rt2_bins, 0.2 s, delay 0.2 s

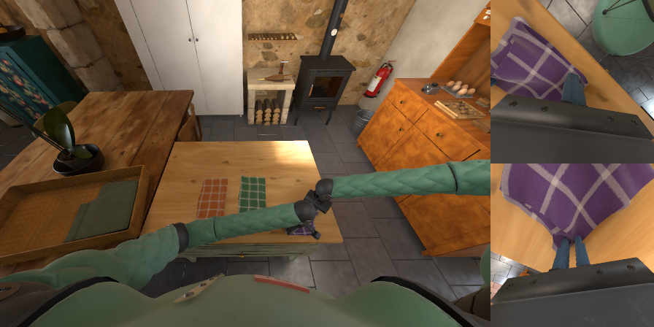R 502 -342 795, 0 0 -100, 66 75 0, 12. L 402 -224 795, 1 0 -100, -49 87 0, 0. Base. Head 0 50. Camera 138 -6 1607, 64 0 -77, 0 -100 0

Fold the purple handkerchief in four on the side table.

0 128 128 130 128 128 128 227 128 128 130 128 128 128 255 128 128 128 128 128
